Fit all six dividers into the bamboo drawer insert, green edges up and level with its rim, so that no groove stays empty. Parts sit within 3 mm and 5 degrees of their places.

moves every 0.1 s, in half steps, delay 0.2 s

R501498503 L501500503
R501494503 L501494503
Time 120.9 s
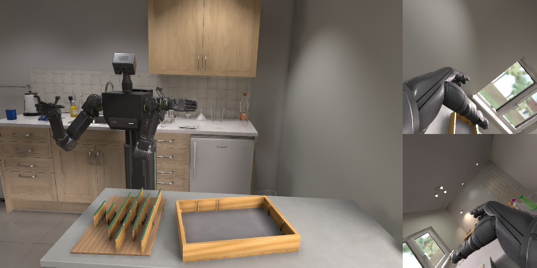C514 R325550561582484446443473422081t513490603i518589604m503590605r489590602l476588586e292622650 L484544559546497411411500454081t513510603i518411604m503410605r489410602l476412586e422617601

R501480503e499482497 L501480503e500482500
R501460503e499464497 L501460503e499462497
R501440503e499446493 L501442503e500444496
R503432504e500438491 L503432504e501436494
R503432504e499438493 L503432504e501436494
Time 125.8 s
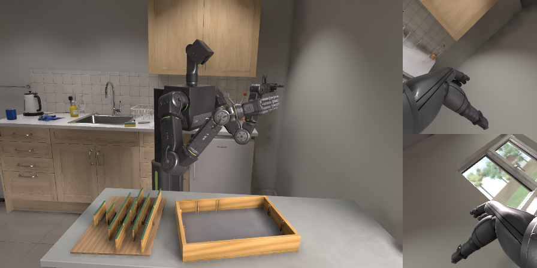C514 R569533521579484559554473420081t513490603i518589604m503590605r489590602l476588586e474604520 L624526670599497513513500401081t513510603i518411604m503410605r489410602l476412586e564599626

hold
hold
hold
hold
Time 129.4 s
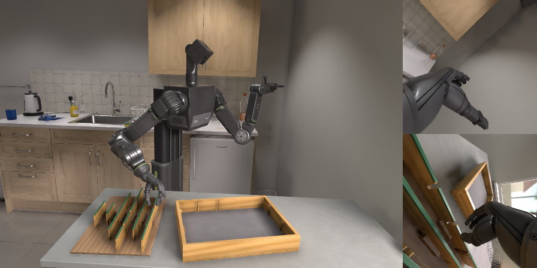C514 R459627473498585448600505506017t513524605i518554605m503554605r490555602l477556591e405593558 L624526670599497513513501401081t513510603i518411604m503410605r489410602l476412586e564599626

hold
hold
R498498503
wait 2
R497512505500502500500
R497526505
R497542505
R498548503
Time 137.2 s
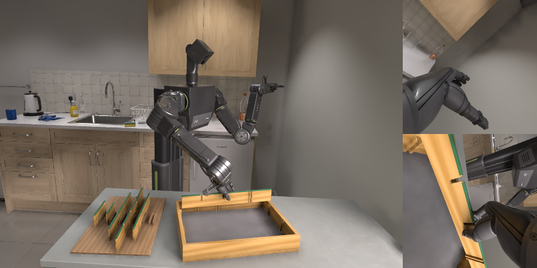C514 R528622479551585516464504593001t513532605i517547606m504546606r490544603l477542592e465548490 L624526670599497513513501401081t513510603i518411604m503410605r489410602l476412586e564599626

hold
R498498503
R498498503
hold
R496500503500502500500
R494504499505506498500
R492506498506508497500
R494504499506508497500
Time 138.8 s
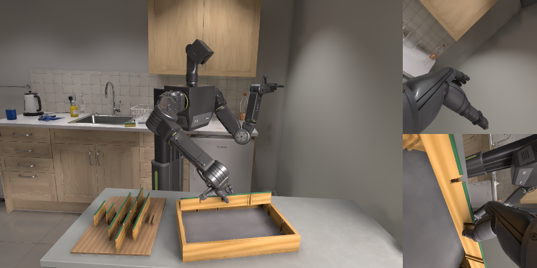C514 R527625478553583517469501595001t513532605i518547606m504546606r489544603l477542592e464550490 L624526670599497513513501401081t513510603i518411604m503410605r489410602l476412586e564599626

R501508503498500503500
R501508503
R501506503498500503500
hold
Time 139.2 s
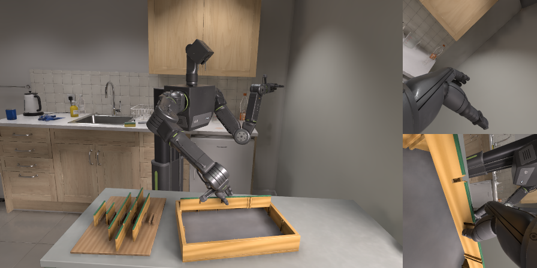C514 R527626478552584516468501595001t513532605i518547606m504546606r489544603l477542592e465551490 L624526670599497513513501401081t513510603i518411604m503410605r489410602l476412586e564599626

Rr501498499
hold
hold
R501492503
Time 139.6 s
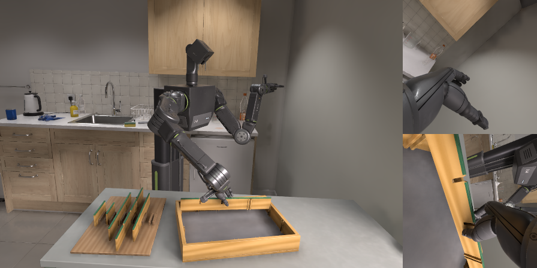C514 R527627478551585516468501595001t513532605i518547606m504546606r489544603l477542592e466552491 L624526670599497513513501401081t513510603i518411604m503410605r489410602l476412586e564599626

R503486502501498498500
hold
hold
R501498503
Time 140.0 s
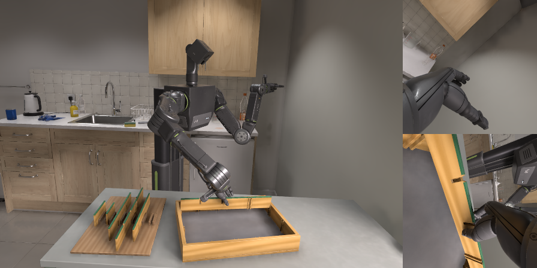C514 R527626478551585516468501595001t514532605i518547606m504545606r490543602l477542592e466552490 L624526670599497513513501401081t513510603i518411604m503410605r489410602l476412586e564599626

R499506502
R498510503
R498512503t499507498r499500500
hold
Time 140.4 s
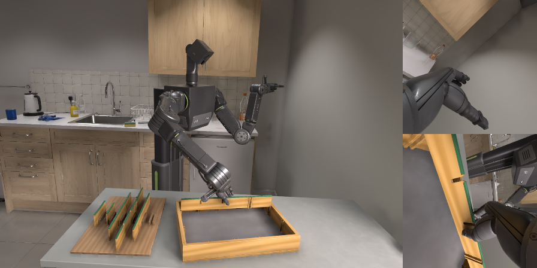C514 R528627478551584517468501595001t514532605i518547606m504545606r490543602l477542592e466552491 L624526670599497513513501401081t513510603i518411604m503410605r489410602l476412586e564599626

hold
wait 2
R497500501499500497500
R497502501
R497510501500500496500i500496499m500498499r501499500
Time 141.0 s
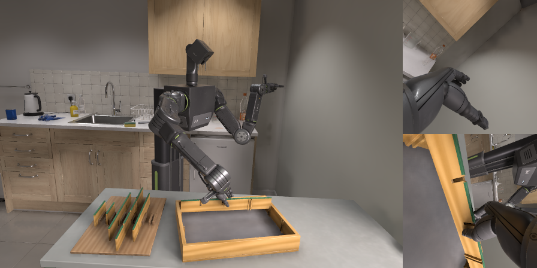C514 R528628478551584517468501595001t513532605i518547606m504545606r489543602l477542592e467553491 L624526670599497513513501401081t513510603i518411604m503410605r489410602l476412586e564599626

R496518503e501526503
R498526503e504530505
R497532505e504538505
R499534506498502499500e504536505
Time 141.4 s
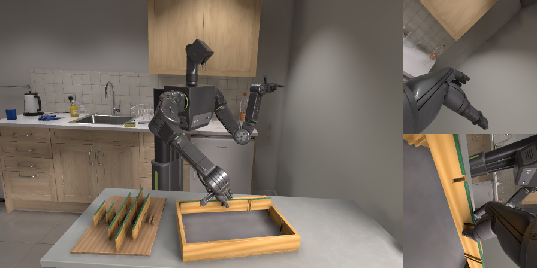C514 R527629478553583517468501595001t513533605i518547606m504546606r489543603l477542592e467554491 L624526670599497513513501401081t513510603i518411604m503410605r489410602l476412586e564599626

R499534506e503536506
R497526505497502501500e502526505
R498518503t499505498i500497499r500498499e504520505
R498510503t500502500i500499500m500499500r500499500
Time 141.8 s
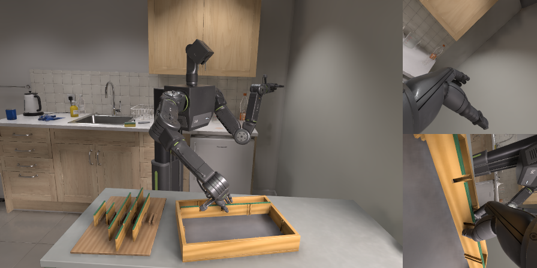C514 R527635478553583517468501595001t513532605i518547606m504546606r489543603l477542592e467559492 L624526670599497513513501401081t513510603i518411604m503410605r489410602l476412586e564599626

Rt500499500i500501500m500501500r500501500
Rt500499500i500502500m500502500r500502500l500502500
Rt500498500i500502500m500503500r500503500l500503500
Rt500498500i500503500m500503500r500503500l500504500
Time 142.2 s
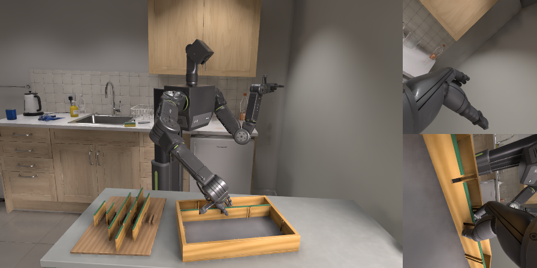C514 R527637478553584516468502595003t513531605i518548606m504546606r489544603l477542592e467561492 L624526670599497513513501401081t513510603i518411604m503410605r489410602l476412586e564599626

Rt500495500i500505500m500505500r500507500l500505500
Rt500494500i500505500m500506500r500509500l500510500
Rt500496499
Ri499501499l500507500
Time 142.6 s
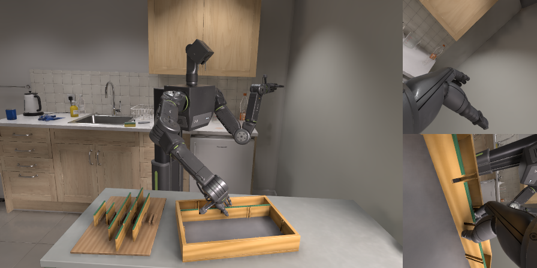C514 R527638478553584516468502595009t513529605i518551606m504550606r489548603l477546592e467562492 L624526670599497513513501401081t513510603i518411604m503410605r489410602l476412586e564599626

Rr500501499
Rl500502500
hold
hold
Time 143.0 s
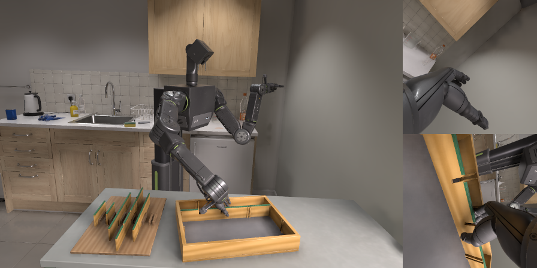C514 R527638478553584516468502595017t513525604i517554605m504554606r489555602l477556592e467562492 L624526670599497513513501401081t513510603i518411604m503410605r489410602l476412586e564599626

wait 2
R500470500e504478493
R497442496500502500500e494452490
R480418487493518501500e452430487
R460414478485536503500
R439424470476554505500
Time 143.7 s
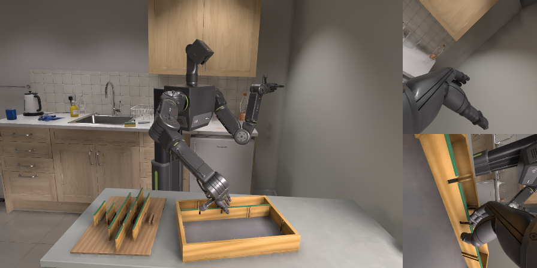C514 R527633478553584516469502595017t513525604i517554605m504554606r489555602l477556592e466559492 L624526670599497513513501401081t513510603i518411604m503410605r489410602l476412586e564599626

R426436468473564508500
R420448467474570510500
R417456468478574515500
R414462470481576517500
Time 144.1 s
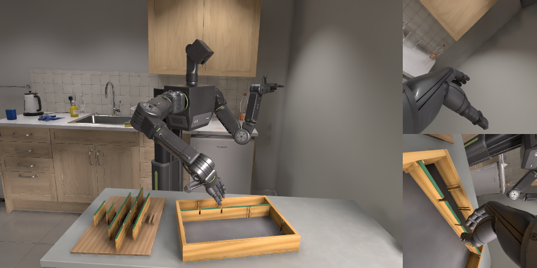C514 R518622472551586491495514599017t513525604i517554605m504554606r489555602l477556592e449549492 L624526670599497513513501401081t513510603i518411604m503410605r489410602l476412586e564599626

R408466472487576520500
R402472475490576522500
R398476478496578523500
R393482482501578523500e430510548
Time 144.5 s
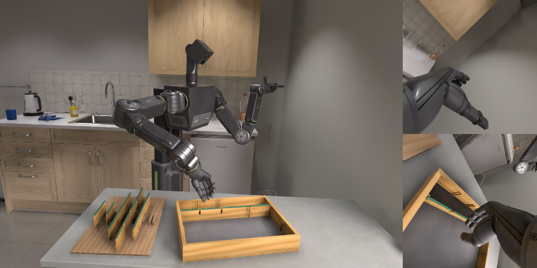C514 R504617466533588465532525592017t513525604i517554605m504554606r489555602l477556592e430547498 L624526670599497513513501401081t513510603i518411604m503410605r489410602l476412586e564599626

R391486485505578524500e433512550
R388492488512578520500e438510550
R383496492515578518500
R377502496521576512500
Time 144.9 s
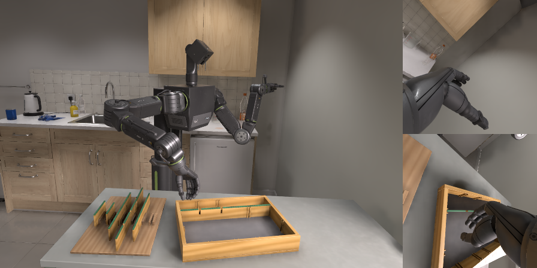C514 R487614463506590457562530572017t513525604i517554605m504554606r489555602l477556592e417548506 L624526670599497513513501401081t513510603i518411604m503410605r489410602l476412586e564599626

R371510502526576507500
R366520510530574500500
R362528517533572493500
R363538529535566483500e447518571
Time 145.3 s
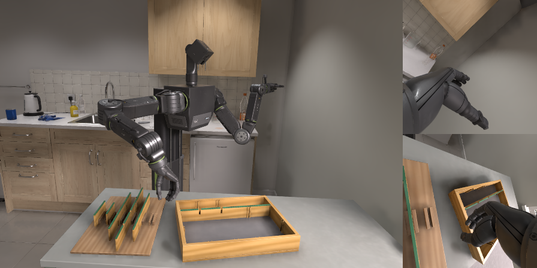C514 R468615462485594470585528545017t513525604i517554605m504554606r489555602l477556592e409549514 L624526670599497513513501401081t513510603i518411604m503410605r489410602l476412586e564599626

R367548538533558473500e449534579
R384550543526546469500
R410546542521532470500
R443534532513518480500
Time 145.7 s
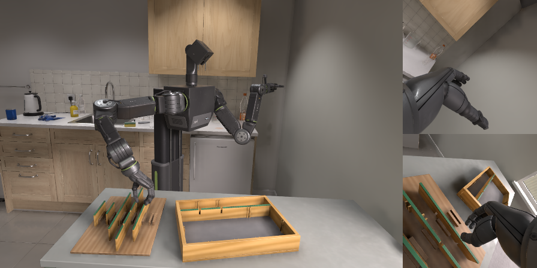C514 R447621466487599493598514517017t513525604i517554605m504554606r489555602l477556592e400551524 L624526670599497513513501401081t513510603i518411604m503410605r489410602l476412586e565600626

R473518519507508488500
R491506509
hold
hold
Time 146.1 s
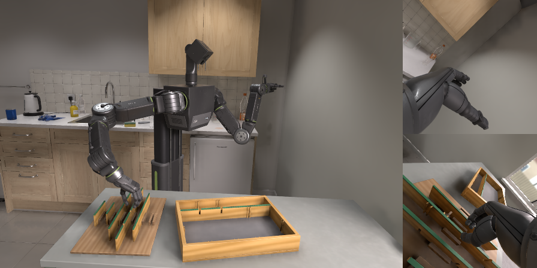C514 R438626471498600501600502507017t513525604i517554605m504554606r489555602l477556592e397556532 L624526670599497513513500401081t513510603i518411604m503410605r489410602l476412586e564599626

hold
R500500509
R500504512497502501500
R500512512
R500520509
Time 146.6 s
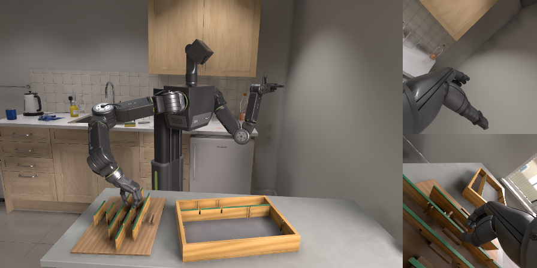C514 R438627472499600501600501507017t513525604i517554605m504554606r489555602l477556592e396556533 L624526670599497513513501401081t513510603i518411604m503410605r489410602l476412586e564599626

R499532506
R498540503
R499542502
R499536502
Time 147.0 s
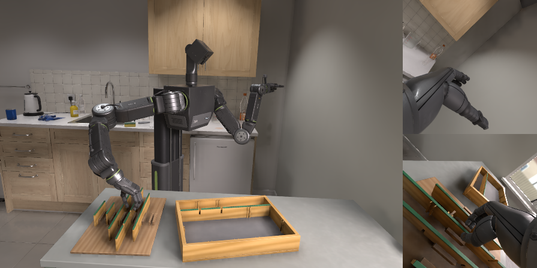C514 R438630473498600500600502506017t513525604i517554605m504554606r489555602l477556592e396557534 L624526670599497513513501401081t513510603i518411604m503410605r489410602l476412586e564599626

R501524503
R499514502
hold
R499502502m500500499
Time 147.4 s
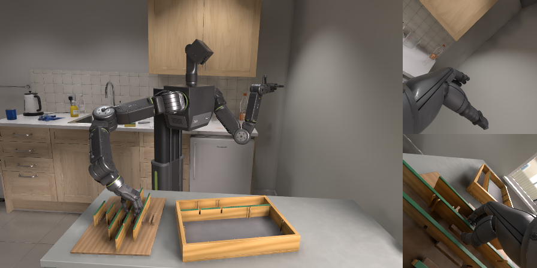C514 R438636473498600500600502506017t513525604i517554605m504554606r489555602l477556592e397560532 L624526670599497513513501401081t513510603i518411604m503410605r489410602l476412586e564599626

hold
Rt500502500i500498500m500496499r500498500l500497500
Rt500504500i500496500m500496500r500496500l500495500
Rr500496500l500495500
Rt499504500i500496500m500496500r500496500l500495500
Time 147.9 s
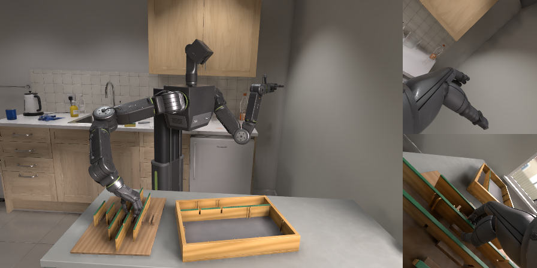C514 R438636473498600500600502506016t513525604i517554605m504553605r489554602l477556592e398560532 L624526670599497513513501401081t513510603i518411604m503410605r489410602l476412586e564599626

Rt499504500i500496500m500496500r500496500l500495500
Ri500496500m500496500r500496500l500495500
Rt500504500i500496500m500496500r500495500l500495500
Rt500504500i500498500m500496500r500495500
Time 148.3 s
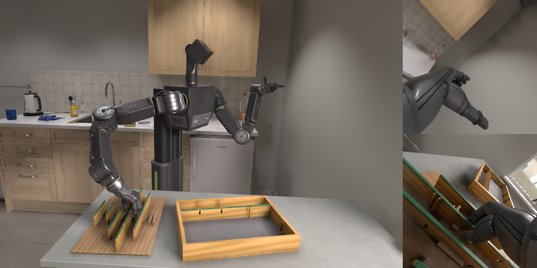C514 R438637472498600500600502506006t512530604i517549605m504548605r489549602l477549592e398560532 L624526670599497513513501401081t513510603i518411604m503410605r489410602l476412586e564599626

Rt501502499m500500499r500495500l500497500
Rt501506498i500497499m500500499
Rr501499500
R499496502t500507498i500496499m500497500r501498499l500498500
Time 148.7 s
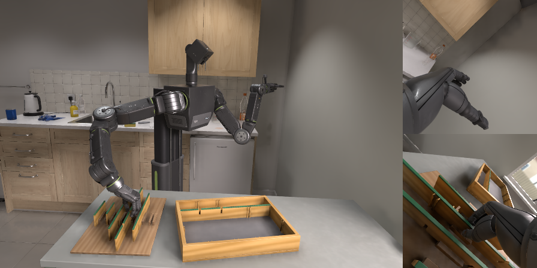C514 R438636473498600500600502506003t513531605i517547606m504546605r489544603l476544592e398560532 L624526670599497513513501401081t513510603i518411604m503410605r489410602l476412586e564599626

R500492504
R500482504m500497499r500498499
R500468504
R499446502l501500500
R499430502
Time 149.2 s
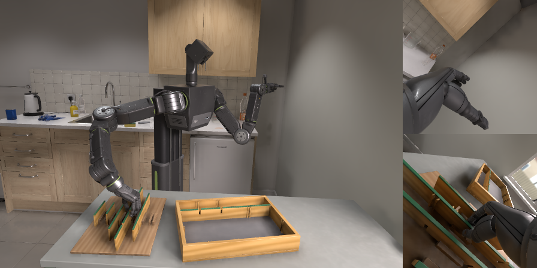C514 R438636473498600500600502506002t513532605i518546606m504545606r490544602l476542592e397560532 L624526670599497513513501401081t513510603i518411604m503410605r489410602l476412586e564599626

R501422503
R501424503
R499440502
R499456502
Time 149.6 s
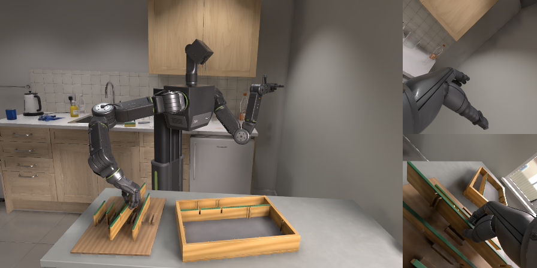C514 R438627472498600500600502506002t513532605i518546606m504545605r489543602l477542592e396556534 L624526670599497513513501401081t513510603i518411604m503410605r489410602l476412586e564599626

R498474503
hold
hold
hold
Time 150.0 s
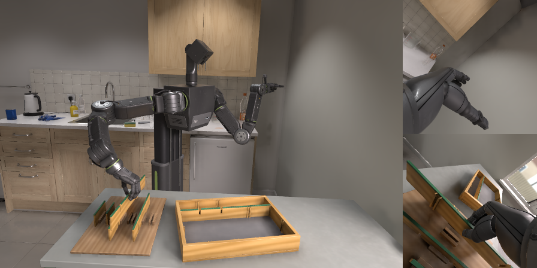C514 R438619472498600500600502506002t513532604i518546606m504545605r489543602l477542592e395553536 L624526670599497513513501401081t513510603i518411604m503410605r489410602l476412586e564599626

hold
B503502500
B513508499
B526516498
B539523498
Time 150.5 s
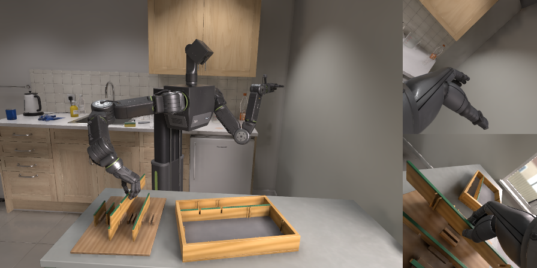C514 R438619473498600500600502506002t513532604i518546606m504545605r489543602l477542592e395553536 L624526670599497513513501401081t513510603i518411604m503410605r489410602l476412586e564599626

B547528498
B549530497
B546529497
Ri500495498m500499500r500501500 B539524497
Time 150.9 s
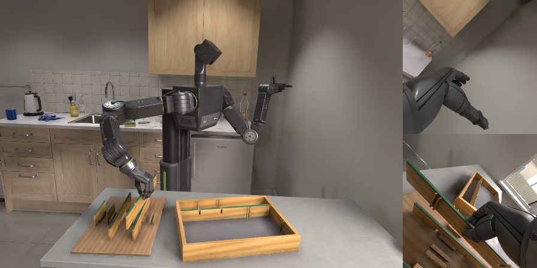C514 R454618473498600500600502505002t513532604i518546606m504545605r489543602l477542592e411553536 L641526669599497513513500401081t513510603i518411604m503410605r489410602l476412586e581600626

B527516498
B513507499
hold
hold
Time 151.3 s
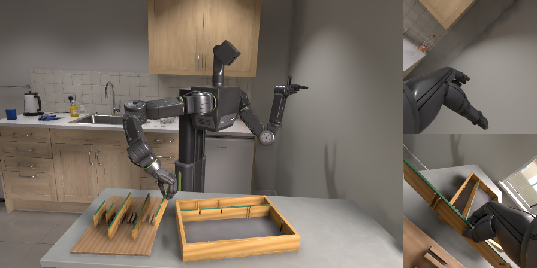C514 R473618473498600500600502504002t513532605i518546606m503545606r489544602l477542592e429553537 L662527668599497512512501401081t513510603i518411604m503410605r489410602l476412586e600599624

hold
hold
hold
hold
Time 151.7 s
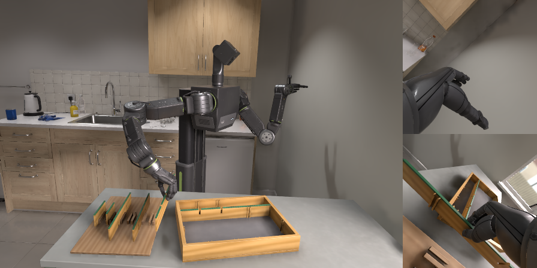C514 R471619473499600500600501504002t513532605i518546605m503545606r489544602l477542592e430553536 L660525667599496512512500401081t513510603i518411604m503410605r489410602l476412586e601599624

R499498502
hold
hold
hold
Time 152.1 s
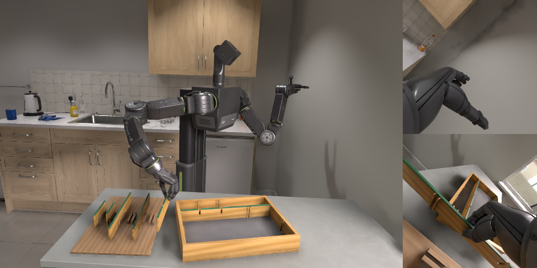C514 R473618473498600500600502504002t513532605i518546605m503545606r489544602l477542592e430553536 L662526667599497512512501401081t513510603i518411604m503410605r489410602l476412586e601599624

hold
R521494496500512500500
R541490488500528500500
R572486478500546500500
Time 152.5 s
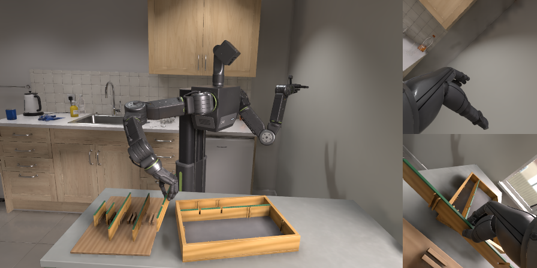C514 R473619472498600500600502504002t513532605i518546605m503545606r489544602l477542592e430553536 L662526667599497512512501401081t513510603i518411604m503410605r489410602l476412586e601599624

R593484469498560499500
R606484465498568499500
R609486464498570499500
R603490468498566499500
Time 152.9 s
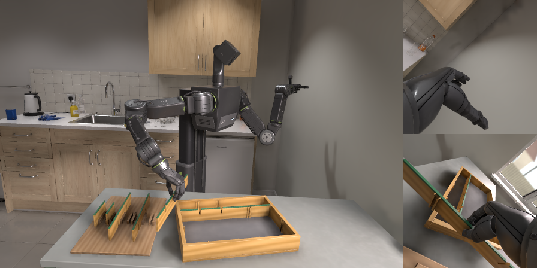C514 R481617469497600501599503485002t513532605i518546605m503545606r489544602l477542592e431551534 L661526667599497512512501401081t513510603i518411604m503410605r489410602l476412586e601599624

R593494472497560496500
R587496475497554496500e535466446
R581498478497548496500
R579498477497548496500
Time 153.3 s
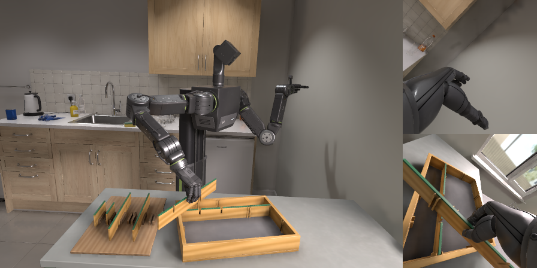C514 R496616464497600501588504452002t513532605i518546605m503545606r489544602l477542592e434543526 L662526667599497512512501401081t513510603i518411604m503410605r489410602l476412586e601599624

R577500476498548499500m500498499r500499500
R583504475498552499500
R589506472498556499500
R596510467496562500500
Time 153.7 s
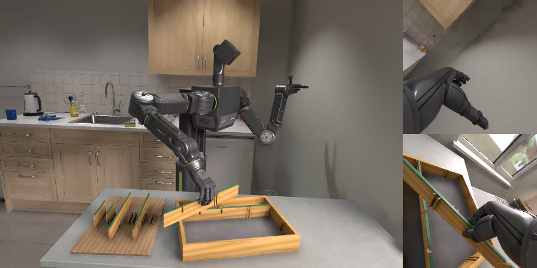C514 R509616460498600502572503431002t513532605i518546605m503545606r489544602l477542592e440541518 L661526667599497512512500401081t513510603i518411604m503410605r489410602l476412586e600599624

R600514464496566500500
R592516466496560500500
R578516475496550500500
R550512484496534500500
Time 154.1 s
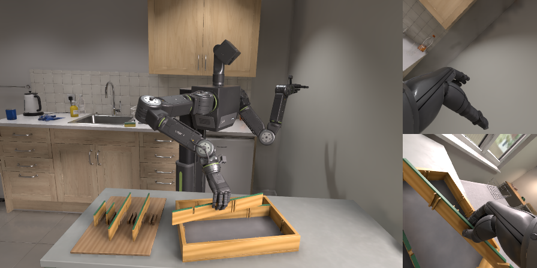C514 R523619455498600503548503412001t513532605i518546605m503545605r489544602l477542592e451545508 L662526667599497512512501401081t513510603i518411604m503410605r489410602l476412586e600599624

R526506494
hold
hold
hold
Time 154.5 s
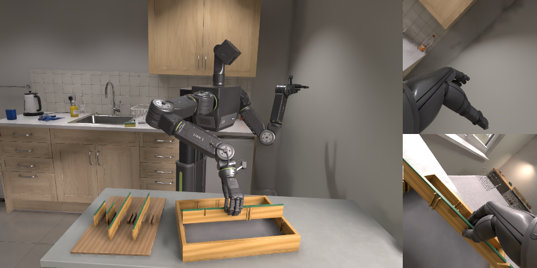C514 R533621451499600501528502404001t513532605i518546605m503545605r489544602l477542592e461547500 L662526667599497512512501401081t513510603i518411604m503410605r489410602l476412586e600599624

hold
R503500502
R503502502502498501500
R503506502
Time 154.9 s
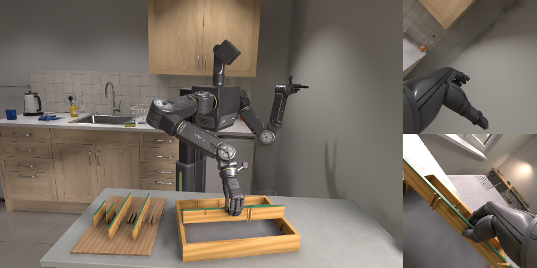C514 R533621451499600501527501404001t513532605i518546605m503545605r489544602l477542592e462547500 L661526667599497512512501401081t513510603i518411604m503410605r489410602l476412586e600599624

R501508503
R501510503
R501510503
R501510503
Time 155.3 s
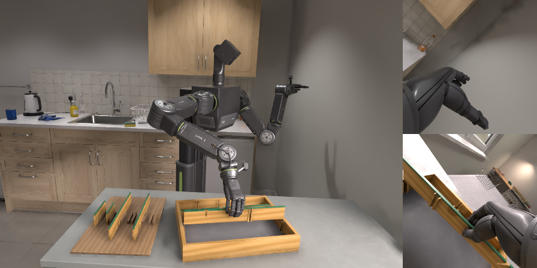C514 R533622451499600502527502404001t513532605i518546605m503545605r489544602l477542592e463547499 L662526667599497512512501401081t513510603i518411604m503410605r489410602l476412586e600599624

R501510503
R499510502
R498508503
R498508503499500497500
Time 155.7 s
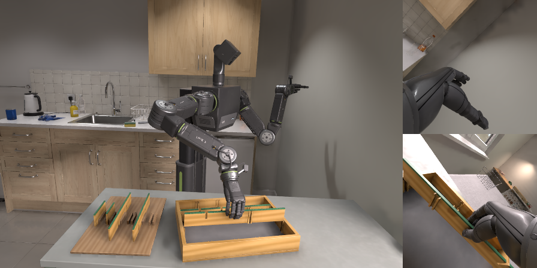C514 R534624451498600502527502404001t513532605i518546605m503545605r489544602l477542592e464547499 L662526667599497512512501401081t513510603i518411604m503410605r489410602l476412586e600599624

R498508503500500496500
hold
hold
hold
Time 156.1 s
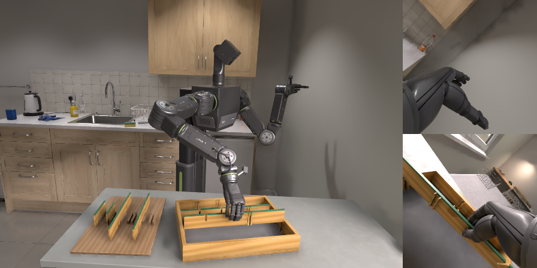C514 R533626451499600502528502404001t513532605i518546605m503545605r489544602l477542592e464547499 L662526667599497512512501401081t513510603i518411604m503410605r489410602l476412586e600599624

hold
R499500502
R499502502499500502500
R499510502
R498518503
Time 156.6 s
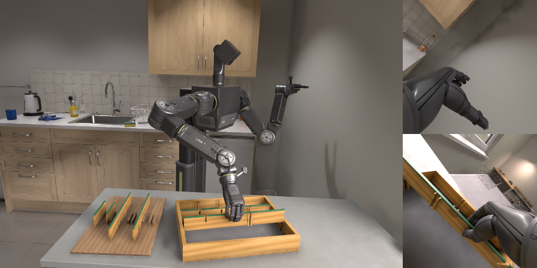C514 R533627451500600502527502404001t513532605i518546605m503545605r489544602l477542592e464547499 L662526667599497512512501401081t513510603i518411604m503410605r489410602l476412586e600599624

R498528503
R498536503
R499538502
R501536503
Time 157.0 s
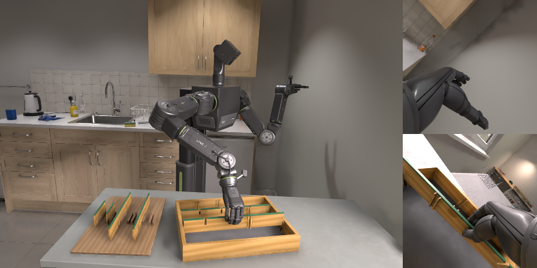C514 R533630451500600502527502404001t513532605i518546605m503545605r489544602l477542592e465548498 L662526667599497512512501401081t513510603i518411604m503410605r489410602l476412586e600599624

R501528503
R500520504t499505499i499497499
Rt500502500i500499500m500499500
Rt500499500i500501500m500501500r500501500l500501500
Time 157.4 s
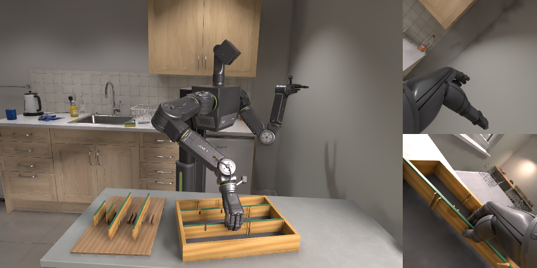C514 R533635451500600502528502404002t513532605i518546605m503545605r489544602l477542592e468549497 L662526667599497512512501401081t513510603i518411604m503410605r489410602l476412586e600599624

R499500502i500501500m500502500r500502500l500502500
Rt500498500i500502500m500502500r500503500l500503500
Rt500497500i500503500m500503500r500503500l500503500
Rt500494500i500506500m500507500r500507500l500505500
